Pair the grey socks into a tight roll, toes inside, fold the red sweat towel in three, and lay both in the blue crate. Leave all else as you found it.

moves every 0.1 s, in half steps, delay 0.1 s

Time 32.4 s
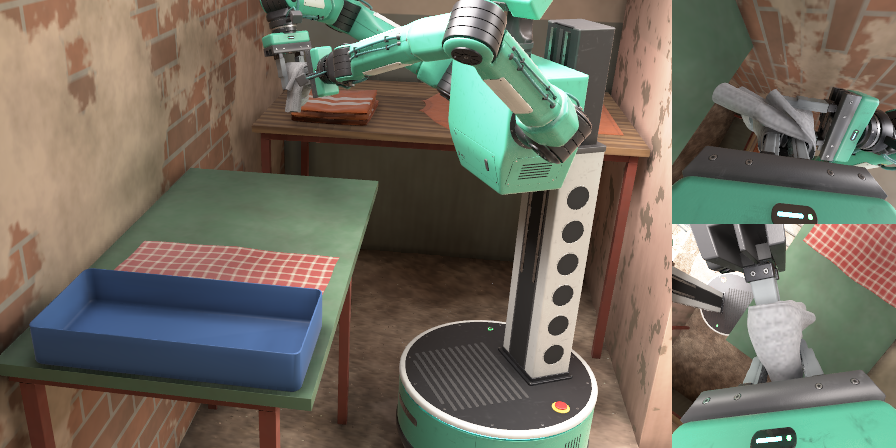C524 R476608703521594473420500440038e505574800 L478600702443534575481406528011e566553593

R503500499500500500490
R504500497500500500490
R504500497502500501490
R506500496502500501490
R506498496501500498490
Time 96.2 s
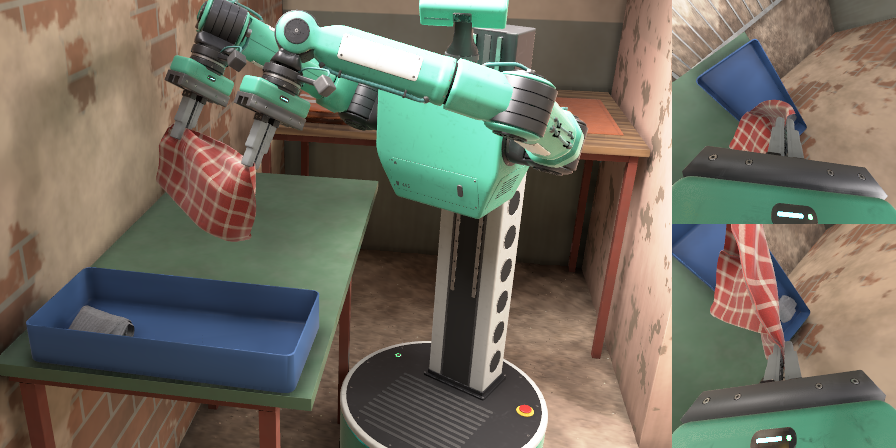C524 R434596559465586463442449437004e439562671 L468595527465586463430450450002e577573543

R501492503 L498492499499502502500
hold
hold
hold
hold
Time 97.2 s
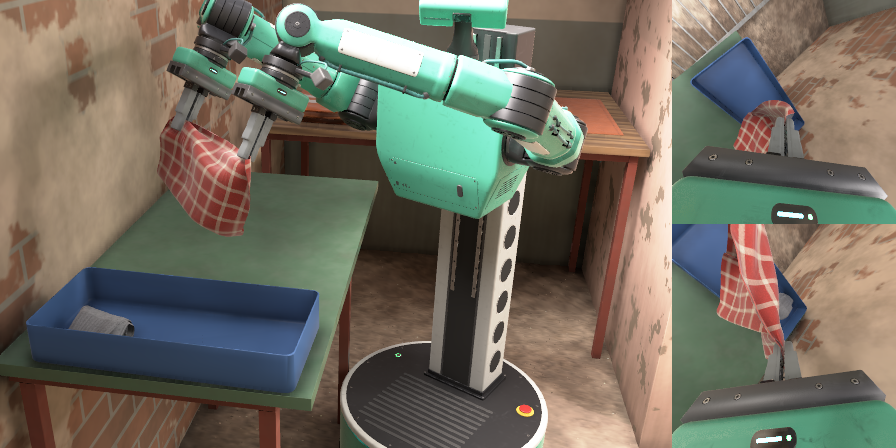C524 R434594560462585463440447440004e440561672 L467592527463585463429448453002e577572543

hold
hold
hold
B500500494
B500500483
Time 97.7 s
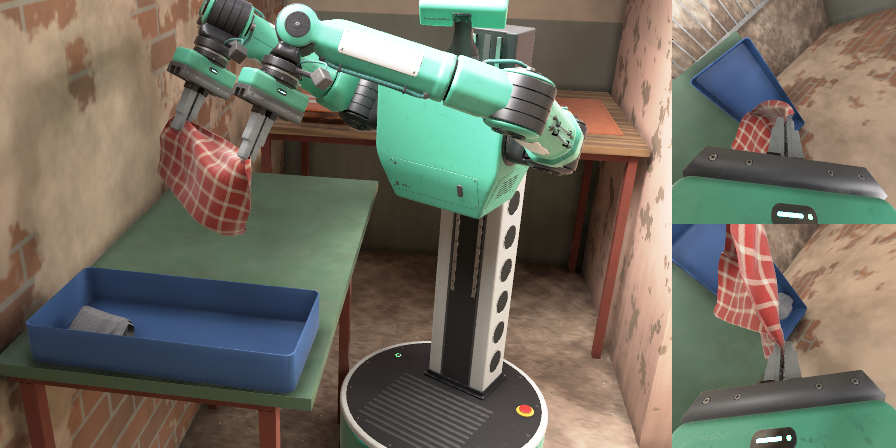C524 R434594560462585463440447440004e440561672 L467592527463585463429448453002e577572543

B500500469
B500500457
B500500445
B501500436
B501500429
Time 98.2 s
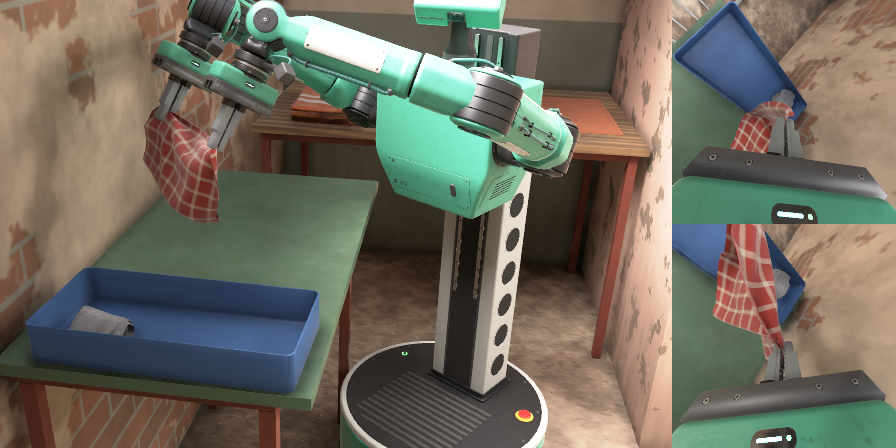C524 R423594575459585467435447446004e441561689 L453593538459585467424448460002e561572544

B501499423
B500499420
B500499421
B500500425
B500500430
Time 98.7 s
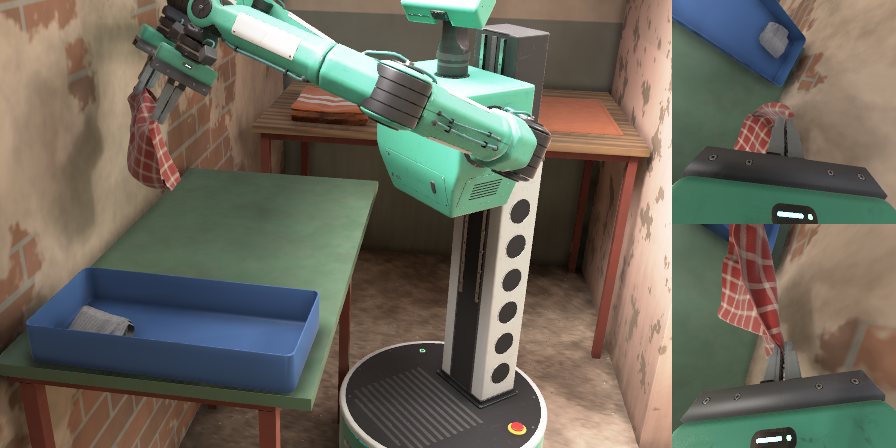C524 R400594626451585480422447468004e449561727 L418593582451585480416448484002e525572555

R504498497 B500500437
B500500446
B501500457
B501500471
B500500485
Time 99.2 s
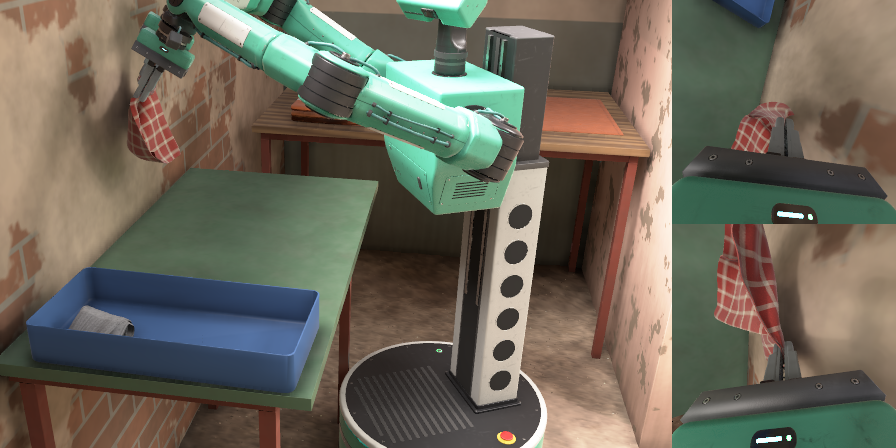C524 R393594665448585491417447485004e463561753 L401592619448585491415448503002e501572569

hold
hold
hold
hold
hold
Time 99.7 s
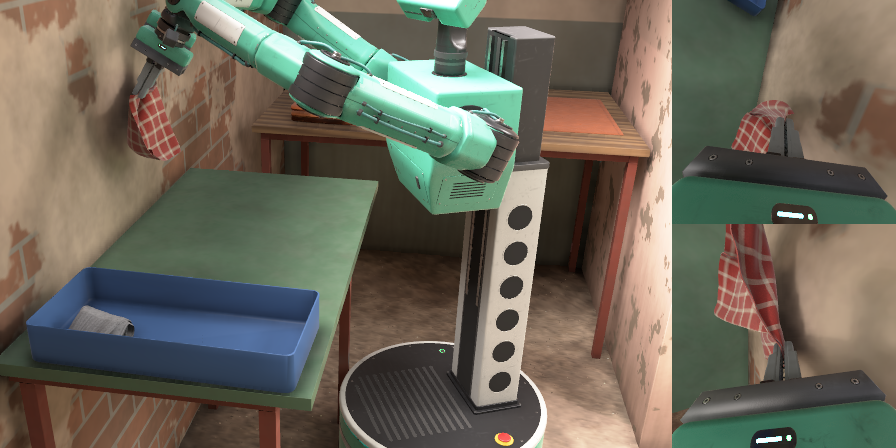C524 R393594670447585492416447487004e465561756 L400592623448585492415448505002e498572571

R512504486500502500500 L508504484500502500500
R524510465501506498500 L515510465501506498500
R538518436501510498500 L522518437501510498500
R548526417500514496500 L528526416500514496500
R554530409500516496500 L531530406500516496500
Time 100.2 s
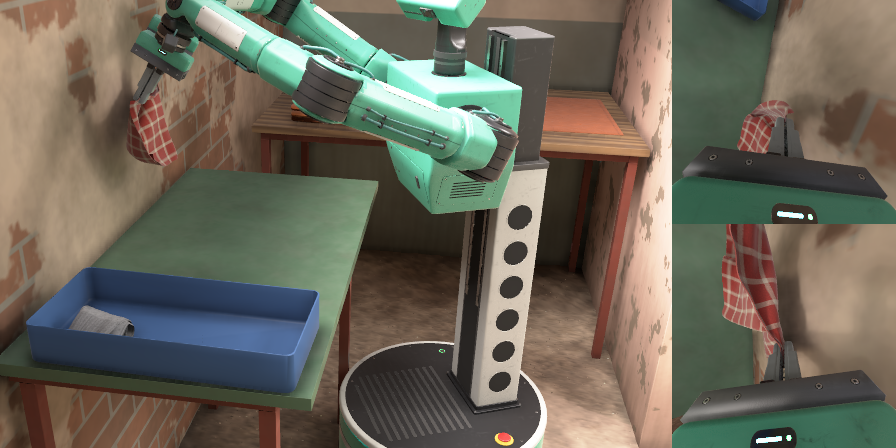C524 R397596663448585494415448490004e464560751 L402595617448585494415449508002e500575564

R557532408500516496500 L533532407500516496500
R557532408500514496500e500494406 L533532407500514496500
R556532409498514495500e502498405 L532532409500514496500
R556536414498514495500 L532534413501514494500
R554544422498514495500 L533542420499514493500
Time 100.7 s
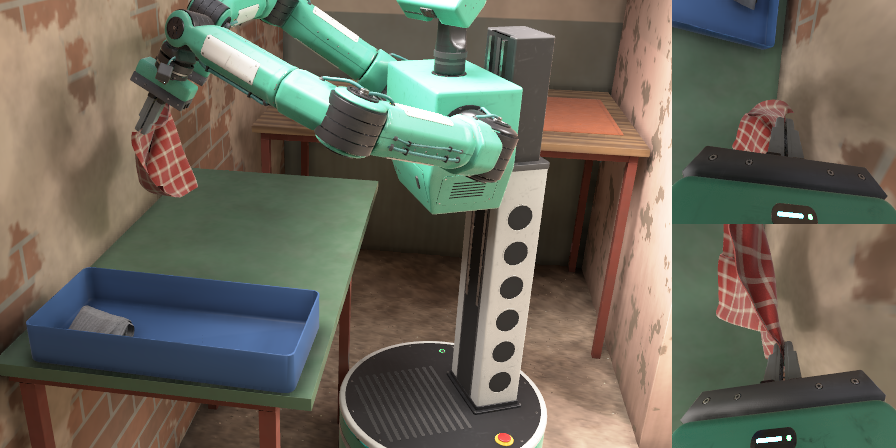C524 R410605639452587501413451502004e463558728 L409603592451587501415452519002e511583544

R552558436499512493500 L534558436498512490500
R548570452498510490500 L535572452498510490500
R546582465497510487500 L535580466499510488500
R548584470497508487500 L537582471499508488500
R553584475497506487500 L543582477497506487500
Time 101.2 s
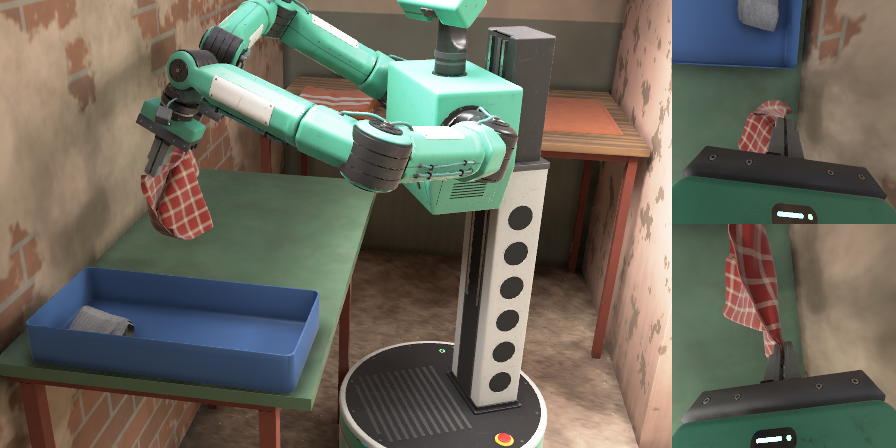C524 R422619623457590505410457511004e462564712 L416618576457590505414458528002e521593533

R557582479499504488500 L552582481497504487500e530530475
R560578487499502488500e491530478 L560576487497502487500e532526476
R564576492497500487500 L564574492498500486500e534524477
R565574494497500487500 L566574493498500486500
R565574494498500486500 L565574494499500488500
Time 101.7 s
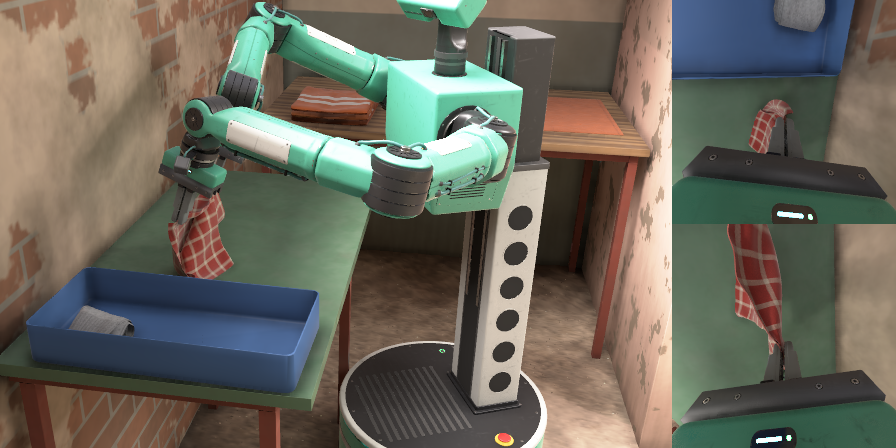C524 R436641617467594505407467515004e459571706 L428639570467594505411468532002e529601525

R566570493497500487500 L565568494499500488500
R566564493497500487500 L568562494499500488500
R565556494498500490500 L566554493499500488500
R565550494498500490500 L566550493498500490500
R563548494500500491500 L563546494498502490500
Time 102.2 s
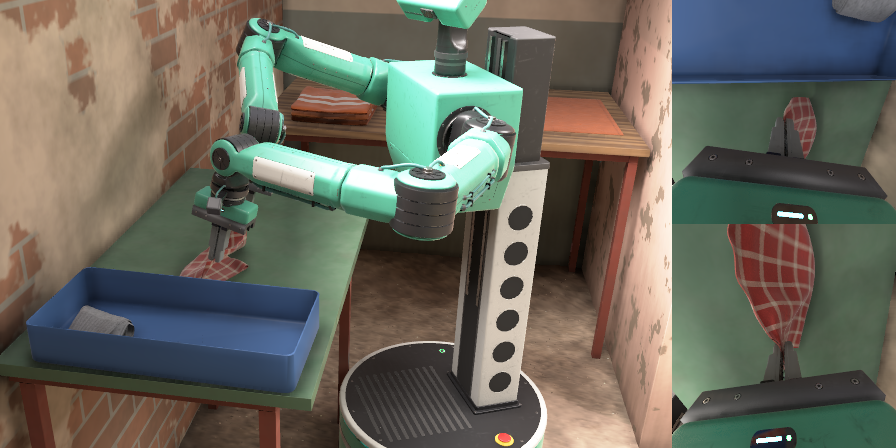C524 R454661614478598503404478516004e457580701 L447659567478598504408478532002e540608519

R563546494500500491500 L565546494498502490500
R559542494499500493500 L558540495499500493500
R554534495498500495500 L554534495
R548530497 L549528495500500496500
R544524497499500497500e507508477 L545522495e530502493
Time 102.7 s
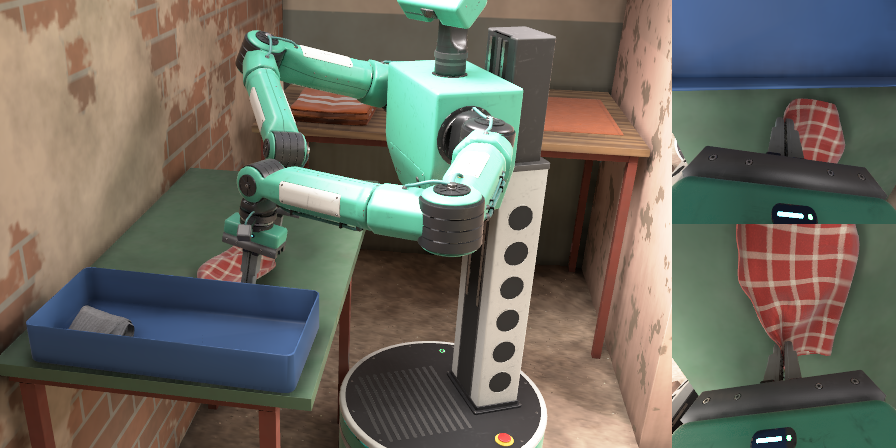C524 R470672611485599503402485515004e457586695 L462671565484599503407484533002e550612515

R533516496 L534516499499500497500
R525510499499500497525 L524510501
R520504501 L513504502
R515496501500500500540
R516492499500502500528
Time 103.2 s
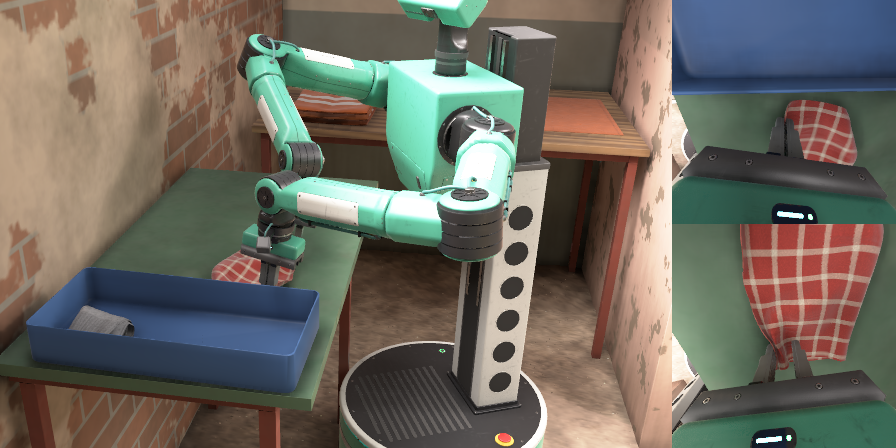C524 R478677610486599502402486515029e458587691 L470675564486599502407486533002e556613514

R516490499
R513490500499500497500
R511490501499500493500 L501498503
R513488502498500486500
R515484501497500483500
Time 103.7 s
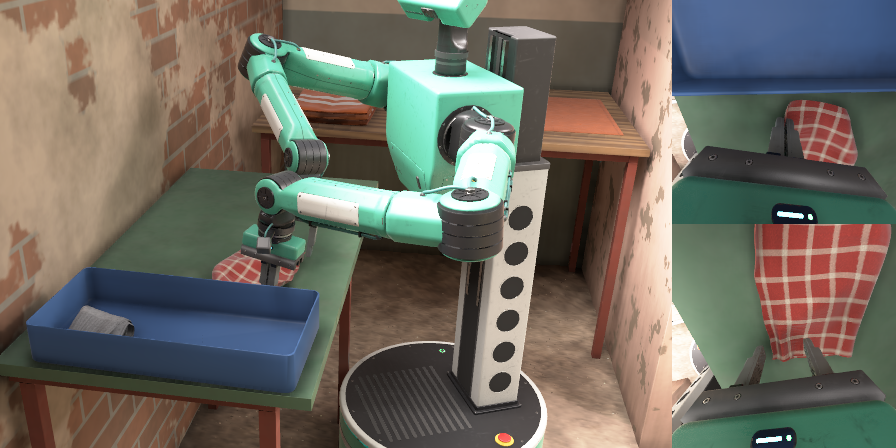C524 R482675609489599502402488516057e458587691 L470675563486599502407486533002e556613514

R513484500496500485500
R511488501498500490500
R506494501499500493500
R504496502
hold
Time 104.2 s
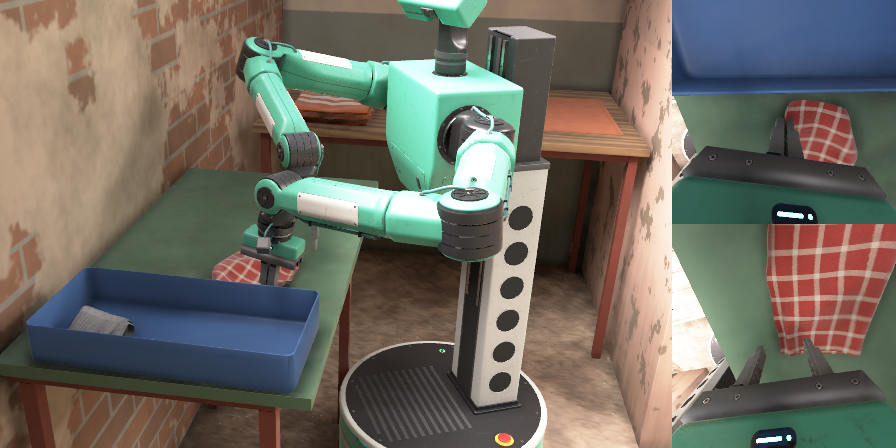C524 R484672609500600500401500516057e456589694 L470675563486599502407486533002e556613514

hold
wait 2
R500500504 L501498503
R499500506 L500498504
hold
hold
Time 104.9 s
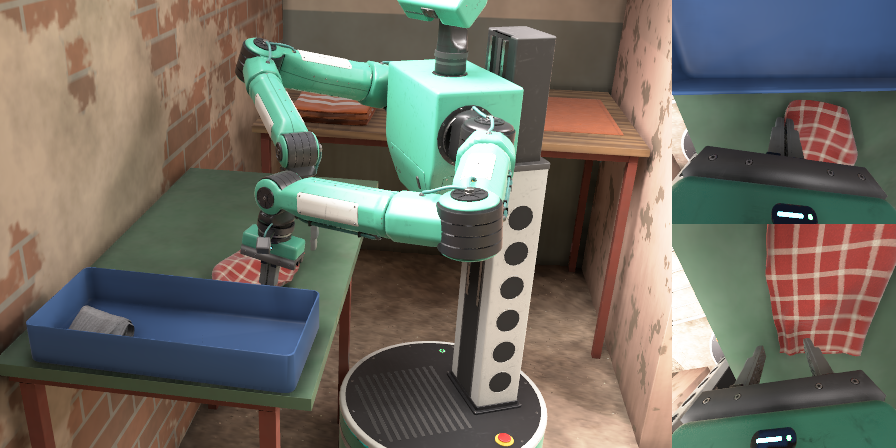C524 R484672610500600500401500516057e456590694 L470675564486599502407486533002e556613514

hold
R502504501499500502497
R501510498
R499520497500500500494
R499528497500500500493
R501530498
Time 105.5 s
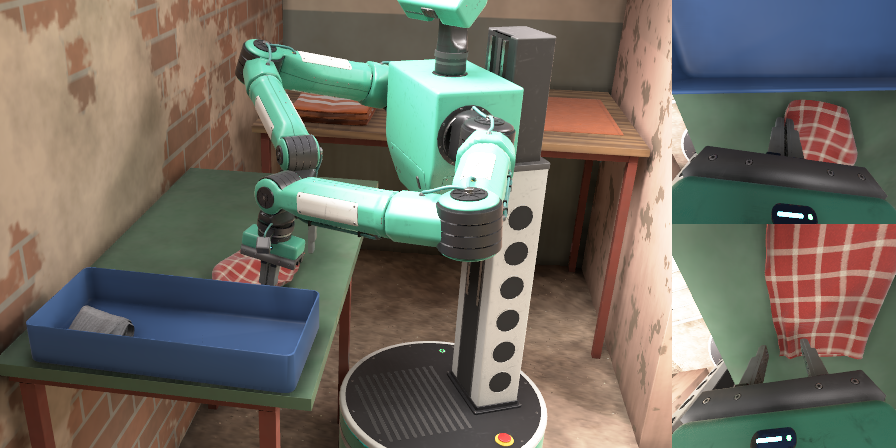C524 R484675609500600500401500516048e456591694 L470675564486599502407486533002e556613514

R500526500
R500518500 L501496503
R502510501500500500488
R502506501
R505506503500500500490
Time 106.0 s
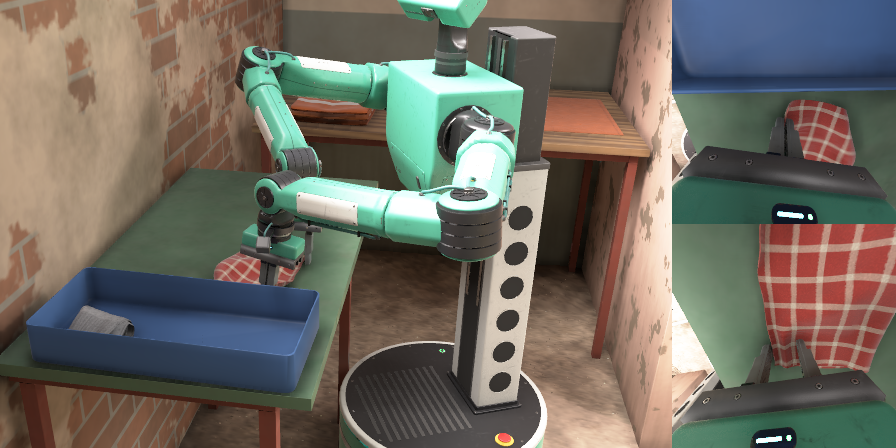C524 R483680608500600500401500516037e456594692 L470675564486599502407486533002e556613514

R505508503498500499490
R508508502499500497490
R508510502501500498490
R508512502501500498492
R508512502499500497492
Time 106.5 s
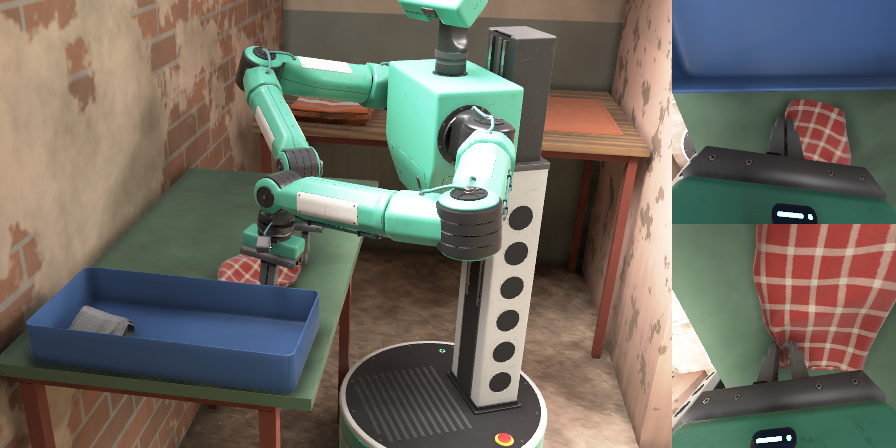C524 R484681608499600500401499516016e456594691 L470675564486599502407486533002e556613514

R508512502499500497492
R508510502501500498492
R505506503
R503498504498500499494 L502490501499500497500
R496484504498500499500 L504480502498500495500
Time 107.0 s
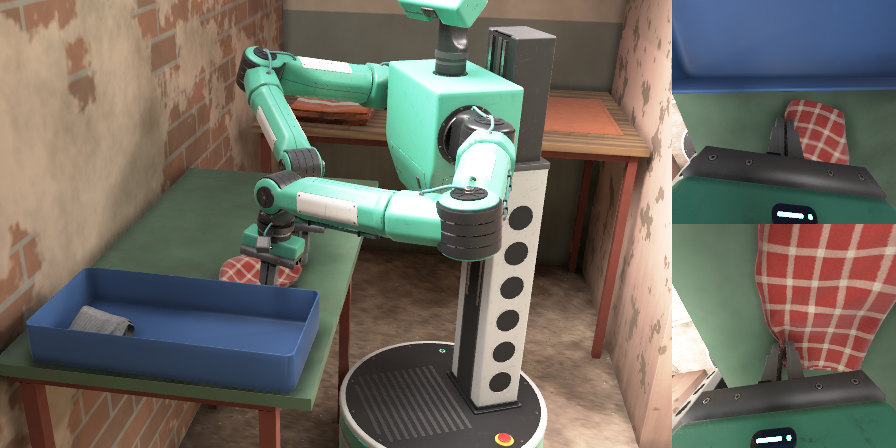C524 R485680608499600501401499516008e456594691 L470675564486599502407486533002e556613514

R488462505 L505466503498500490500
R484442505 L508456502497500487500
R482434505 L510448503498500486500
R485436504500500500490 L510452503498500486500
R488450505 L508462502498500490500
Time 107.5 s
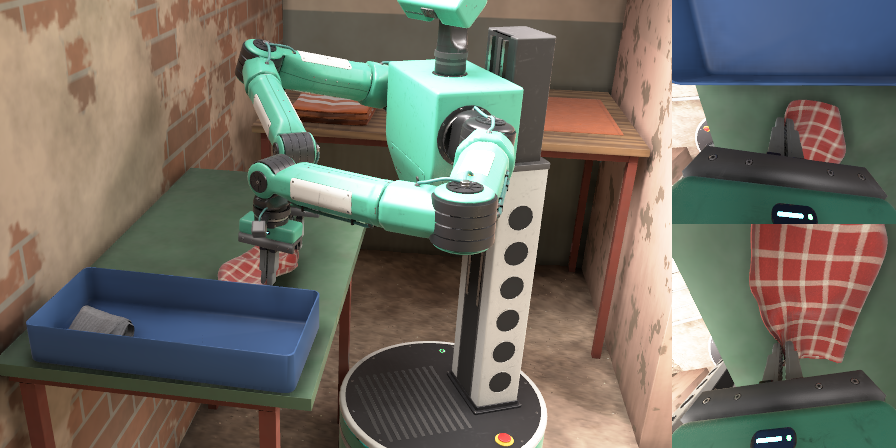C524 R482672609500600500401500516006e456589695 L471668564493600501406493533002e553610514

R492464503 L506474501499500493500
R496482503 L504486502
L502494501499500497500
hold
hold
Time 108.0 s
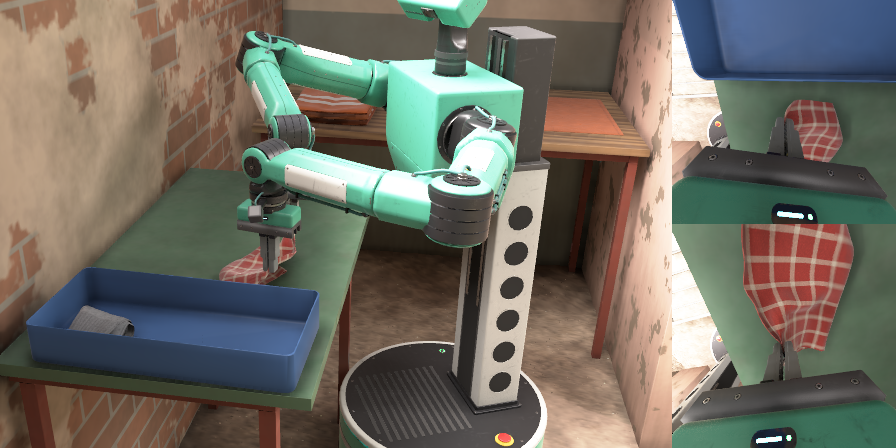C524 R480663609500600500401500516004e456586696 L472661564500600500406500533002e551608515

R505506503499500502500 L505506503499500502500
R510514503500500504500 L513514502500500504500
R519526503500498509500 L521526499502500510500
R524536501501498512500 L524534496503500513500
R530540499503500513500 L528538498503500513500
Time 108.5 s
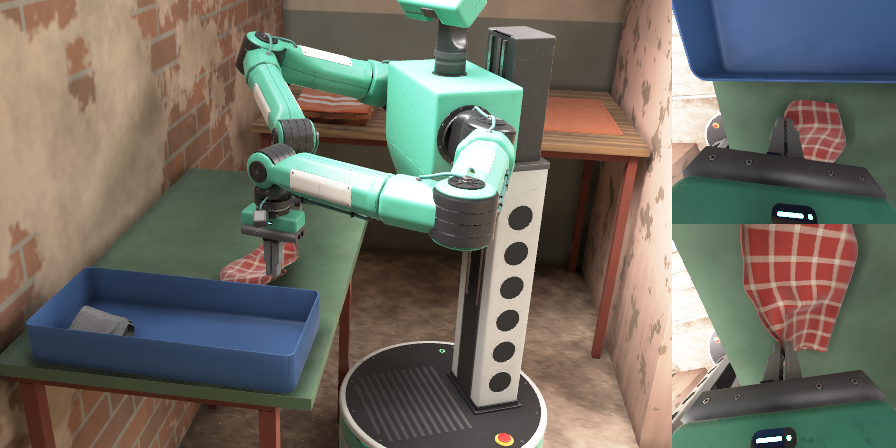C524 R481666609497600500401497516004e457586695 L474664563497600501406497533002e555609514

R528538498501500512500e519500462 L528538498501500512500
R525534499500500509500 L525532499500500509500
R521528502501500507500 L522528500499500506500
R517520502500500504500 L516520499500500504500
R511512501501500503524 L512512499
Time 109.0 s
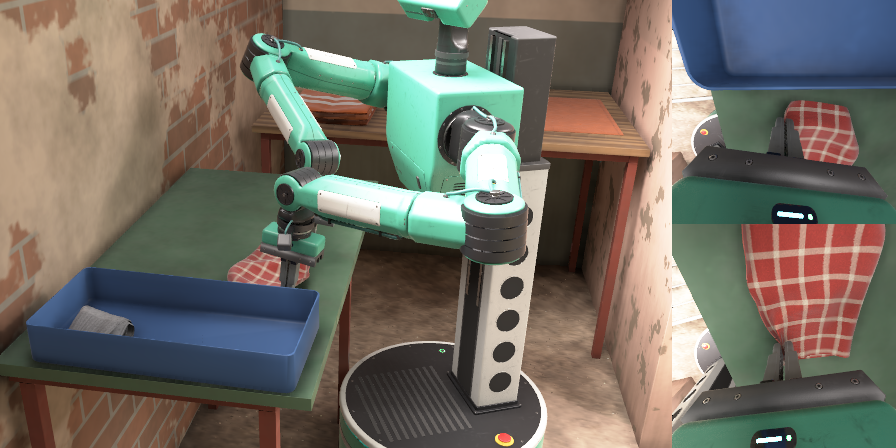C524 R488676608488599502402487516004e461586687 L480674562487599502406488533002e565613512

R512502499 L506504501
R513496500500500500540
R516492499
R516492499500500500505
R513490497499500497500
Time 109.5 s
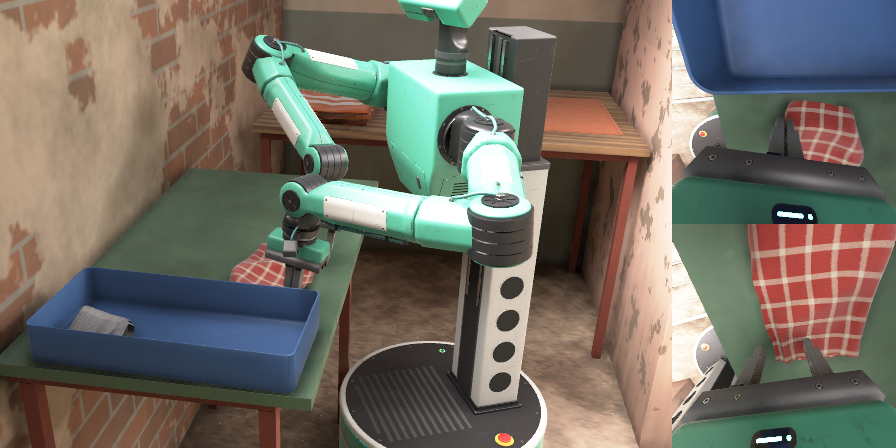C524 R491677607487599502402487516056e462586684 L482676562487599502406487533002e568614512

R510486494498500495497
R510482485498500490500
R512480477498500486496
R509484469498500486500
R506490465497500487500
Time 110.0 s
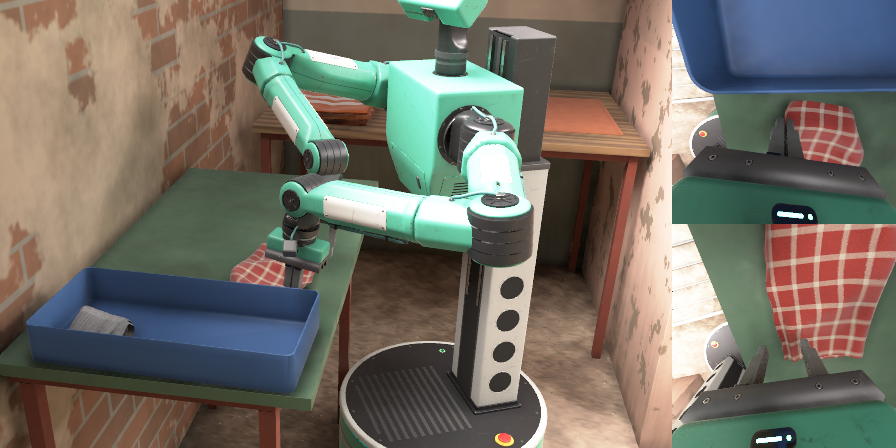C524 R494673604493600501402493516048e462588684 L482676562487599502406487532002e567614512

R502496474
R501498485499500497500
hold
R502498501
hold
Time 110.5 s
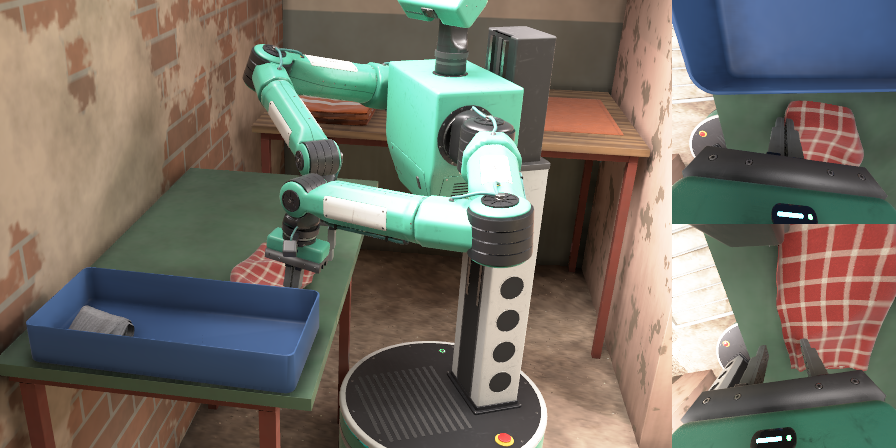C524 R494672598499600501401499516048e462591681 L482676562487599502406487532002e567614512

hold
R501504503499500502497
R503512504501500503500 L502498501
R502522505502500505500 L501498498
R502530505501500507500
R502530505499500506500
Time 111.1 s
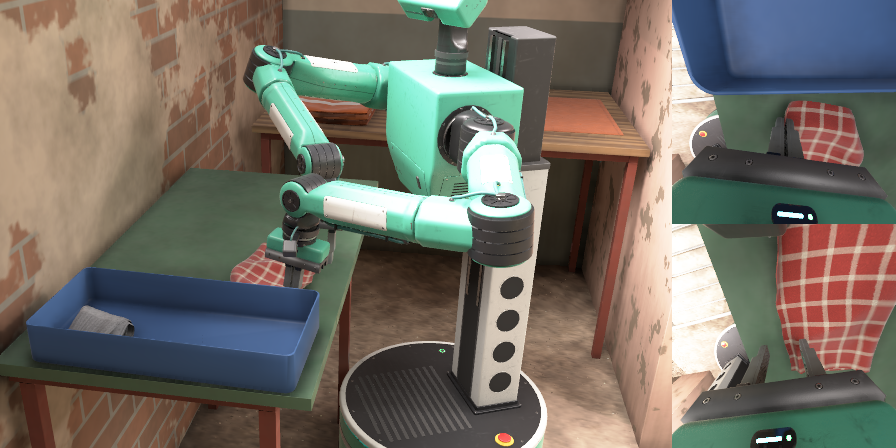C524 R494674598498600501401498516045e463591680 L482676561487599502406487533002e568614512

R503526504 L502498501
R500518504499500502497
R498512504
R495506502501500503490
R489508504501500503479
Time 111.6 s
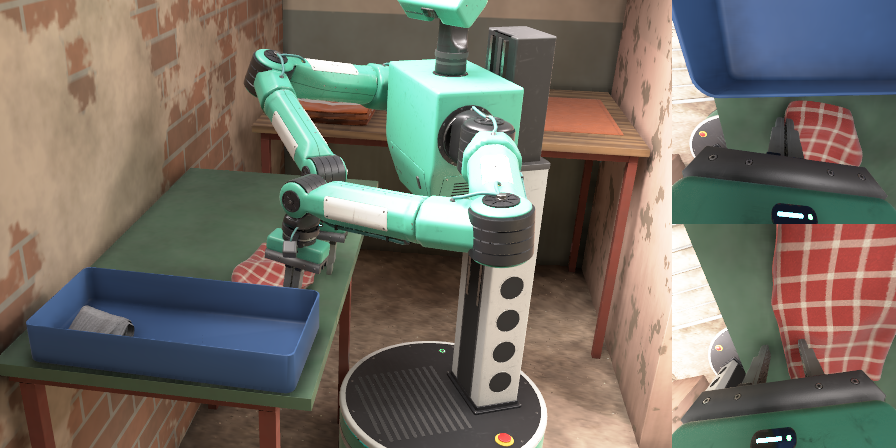C524 R495681598495600501401495516042e463593679 L482676561487599502406487532002e568614511

R482508505500500504500 L499498502
R479508505501500507489
R478508505
R484508505500500504494
R479508505499500506494
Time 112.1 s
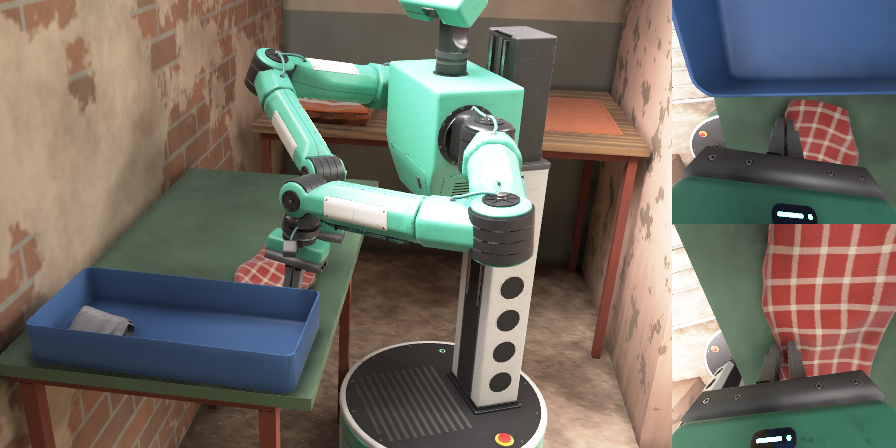C524 R493681599492600502402492516012e463593679 L482676561487599502406487532002e568614512

R484508505500500504500
R491506505
R491502505
R491494505 L496490503
R490480506501500498500e499498502 L491478505500500496500e481486502
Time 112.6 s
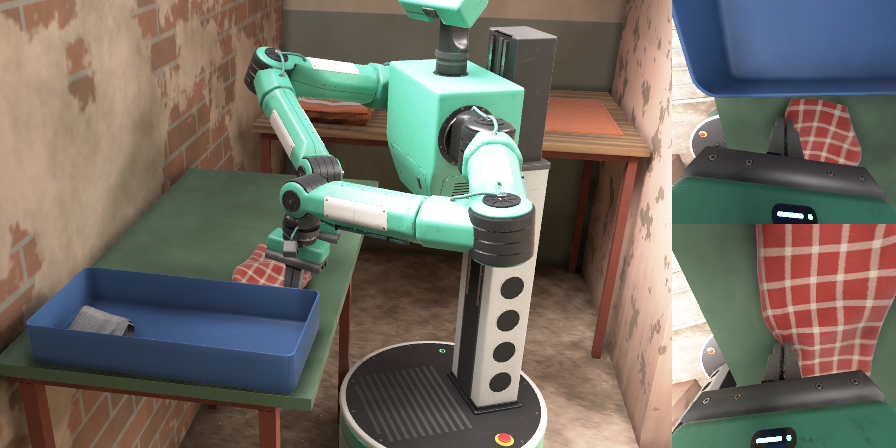C524 R490681599490599502402490516003e463592679 L482676561487599502406487532002e568614512

R488458505498500495495e493484519 L486462506498500490500
R486440506497500492500 L481452511497500487500
R483432507498500490500 L479448512497500487500
R481436506498500490500 L478450509497500487500
R484448505499500493500 L483458507498500490500
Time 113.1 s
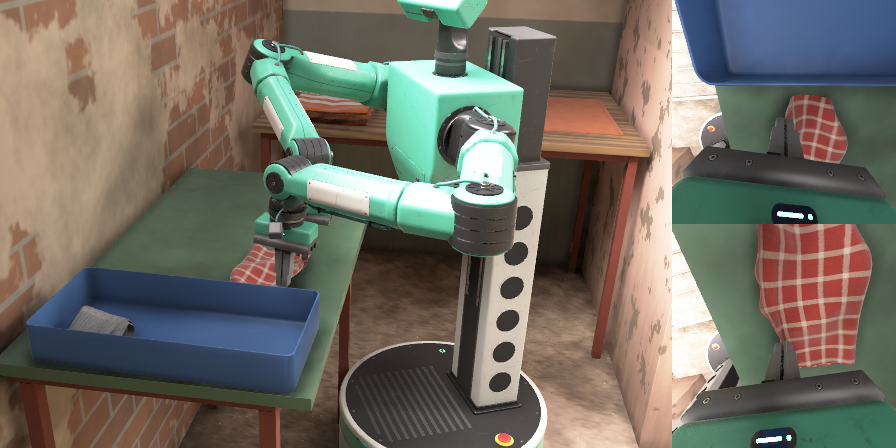C524 R486670600495600501401495516002e461588685 L478667562494600501406494533002e559610513

R491464505500500496500 L488472505499500493500
R496480503 L496486503
hold
hold
hold
